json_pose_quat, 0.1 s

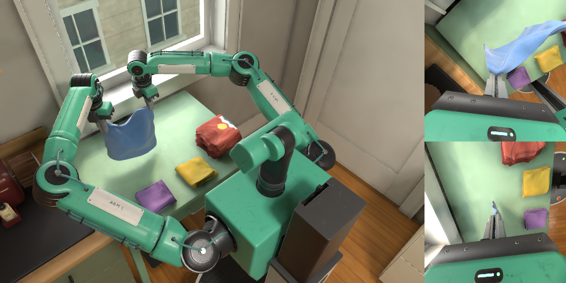R 669 16 1027, 0 -9 -100, -100 -1 0, 3. L 668 217 1031, 0 -6 -100, -71 -70 5, 4. Base. Camera -249 470 1912, 51 -44 -74, -64 -77 1
{"right": {"position": [0.669, 0.016, 1.027], "rotation": [0.032, 0.709, -0.704, 0.031], "gripper": 0.003}, "left": {"position": [0.668, 0.217, 1.031], "rotation": [0.029, 0.922, -0.387, 0.010], "gripper": 0.004}, "base": [0.000, 0.000, 0.000]}

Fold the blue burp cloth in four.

{"right": {"gripper": 0.005}, "left": {"gripper": 0.006}}
